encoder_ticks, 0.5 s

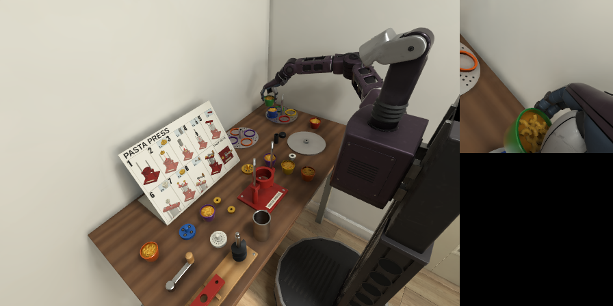R joints 107 58 -117 76 99 -43 5, 600 -340 129, -1 1 -100, 98 19 -1, 44, tips 13 10 104, 20 68 105, 5 67 106, -9 35 47, -18 35 43. Torso joints 596. Base. Camera -2 607 739, 53 -54 -65, -76 -65 -8
3266,2707,714,2912,3180,1555,2106,44,13,10,104,20,68,105,5,67,106,-9,35,47,-18,35,43,596,0,0,2048

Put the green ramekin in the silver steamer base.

3115,2672,798,2601,3371,1549,1797,29,14,29,101,19,58,104,5,56,103,-9,36,47,-18,35,42,596,0,0,2048
